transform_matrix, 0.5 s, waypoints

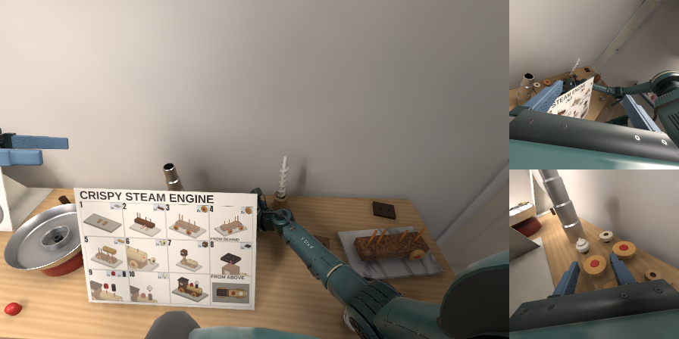R 599 -85 820, 69 64 -35, 68 -74 -1, 56. L 491 199 1212, 3 -96 -27, -91 -14 39, 110. Base. Head -17 41. Camera 110 -25 1432, 72 -22 -66, -29 -96 0
right matrix: 0.266 0.675 0.688 0.599 0.230 -0.737 0.635 -0.085 0.936 -0.011 -0.351 0.820; gripper: 0.056
left matrix: 0.414 -0.910 0.028 0.491 -0.235 -0.137 -0.962 0.199 0.879 0.392 -0.271 1.212; gripper: 0.110
base: 0.000 0.000 0.000
head: -0.299 0.722

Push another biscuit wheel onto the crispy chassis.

right matrix: 0.266 0.674 0.689 0.604 0.229 -0.739 0.634 -0.081 0.936 -0.011 -0.351 0.818; gripper: 0.049
left matrix: 0.414 -0.910 0.028 0.491 -0.235 -0.137 -0.962 0.199 0.880 0.391 -0.270 1.212
head: -0.298 0.722
